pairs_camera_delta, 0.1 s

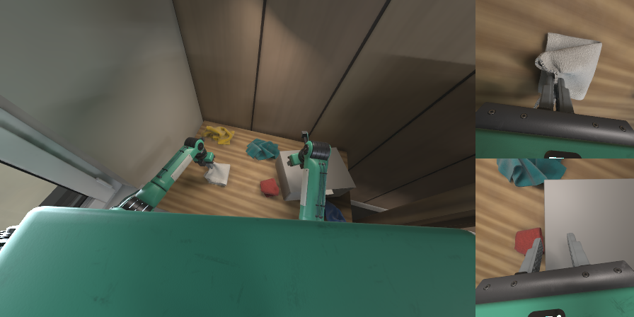R 277 18 780, -5 22 98, 97 -23 10, 40. L -162 48 936, 24 54 81, 95 2 -30, 5. Base. Head 3 58. Camera 1702, 0 -53 -85

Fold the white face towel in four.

R: position x=+0 y=+0 z=+0 rotation rx=+0.0 ry=-0.1 rz=+0.0 | L: position x=+18 y=-6 z=-16 rotation rx=-0.2 ry=+0.2 rz=-0.1 grip=-5 | head pan=-0.2 tilt=+0.0
